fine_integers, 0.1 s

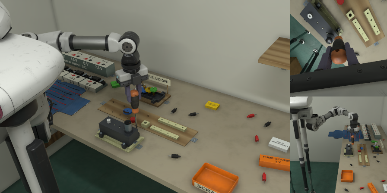R 650 -92 204, -1 0 -100, 83 -56 -1, 31. Camera -229 -677 892, 72 44 -55, 49 -87 -6
64967,-9170,20442,-27723,-14697,175,3101

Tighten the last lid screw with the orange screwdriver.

64859,-9074,19942,-30035,-9283,218,2235
